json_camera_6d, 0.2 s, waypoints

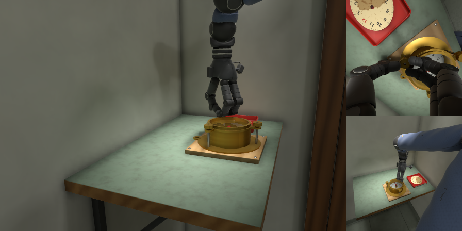R 154 -4 837, 2 97 24, 41 21 -89, 13, tips 0 -20 158, 15 19 160, -15 14 161. Base. Camera 279, -3 -97 -23
{"arm": {"position": [0.154, -0.004, 0.837], "rotation": [0.913, -0.120, 0.390, 0.407, 0.209, -0.889], "gripper": 0.013, "thumb": [0.000, -0.020, 0.158], "index": [0.015, 0.019, 0.160], "middle": [-0.015, 0.014, 0.161]}, "base": [0.000, 0.000, 0.000]}

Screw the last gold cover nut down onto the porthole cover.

{"arm": {"position": [0.156, -0.004, 0.836], "rotation": [0.999, -0.021, -0.032, -0.026, 0.240, -0.970], "gripper": 0.000, "thumb": [0.000, -0.009, 0.152], "index": [0.015, 0.010, 0.155], "middle": [-0.015, 0.005, 0.155]}, "base": [0.000, 0.000, 0.000]}
